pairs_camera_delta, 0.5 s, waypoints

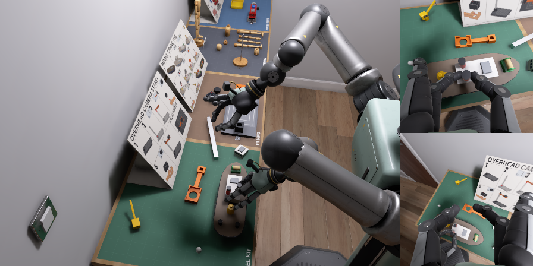R 56 -34 1156, -70 61 37, -26 -70 67, 24, tips 0 -22 144, 23 99 132, 0 20 146, -23 102 129. L 146 194 1287, -65 33 68, 40 -61 68, 11, tips 0 15 144, 23 -84 143, 0 -14 146, -23 -79 145. Base. Camera 1188, 1 -70 -72

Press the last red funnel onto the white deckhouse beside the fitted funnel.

R: position x=-1 y=+0 z=+0 rotation rx=+0.0 ry=+0.0 rz=+0.0 grip=-1 thumb thumb_x=+0 thumb_y=+0 thumb_z=+0 index index_x=+0 index_y=+3 index_z=-3 middle middle_x=+0 middle_y=+0 middle_z=+0 ring ring_x=+0 ring_y=-1 ring_z=+1 | L: position x=-3 y=+8 z=+2 rotation rx=+0.0 ry=+0.1 rz=-0.1 grip=-11 thumb thumb_x=+0 thumb_y=-12 thumb_z=-5 index index_x=+0 index_y=-5 index_z=-4 middle middle_x=+0 middle_y=+19 middle_z=-9 ring ring_x=+0 ring_y=+0 ring_z=+0 | base forward=+0 left=+0 turn_left=+0.0
